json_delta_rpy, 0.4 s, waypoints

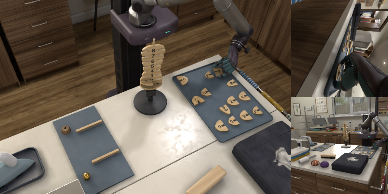R 442 206 893, -24 -77 -59, 95 -30 0, 35, tips 12 12 124, 13 81 125, 6 44 67, -10 40 59, -21 40 53. Base. Camera 1210 -653 1950, -57 33 -75, 49 87 1

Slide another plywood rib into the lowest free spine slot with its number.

{"arm": {"position": {"x": -0.2, "y": -3.4, "z": 15.4}, "rotation": {"roll": 0.2, "pitch": 0.2, "yaw": -0.3}, "grip": 0.22, "thumb": {"thumb_x": 3.1, "thumb_y": 11.8, "thumb_z": -1.0}, "index": {"index_x": 2.4, "index_y": -13.5, "index_z": -0.9}, "middle": {"middle_x": 0.0, "middle_y": 0.0, "middle_z": -4.0}, "ring": {"ring_x": 0.0, "ring_y": 1.0, "ring_z": -2.6}, "little": {"little_x": -0.1, "little_y": 1.3, "little_z": -2.7}}, "base": {"forward": -0.2, "left": -0.7, "turn_left": 0.0}}
